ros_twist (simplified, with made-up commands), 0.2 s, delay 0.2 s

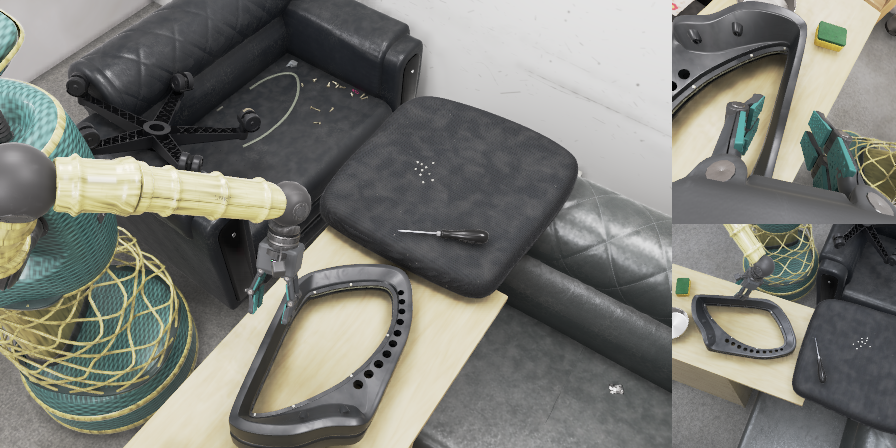R 673 -267 182, -12 -51 -85, -98 22 1, 60. Camera 879 -915 1340, -7 60 -80, 99 11 -1

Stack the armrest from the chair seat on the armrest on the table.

finished: true
